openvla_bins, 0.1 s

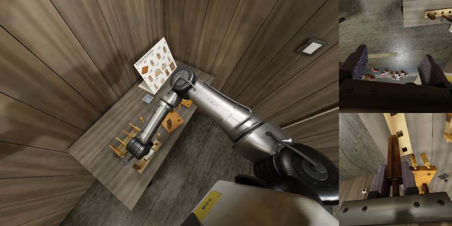R -116 208 636, 9 36 93, -74 -60 30, 24. L -414 229 92, 0 45 89, 76 -57 29, 94. Base. Head -40 63. Camera 1653, 0 -46 -89

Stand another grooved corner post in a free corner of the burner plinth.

136 121 129 128 135 141 0 128 128 128 128 128 128 255 128 128 128 128 128
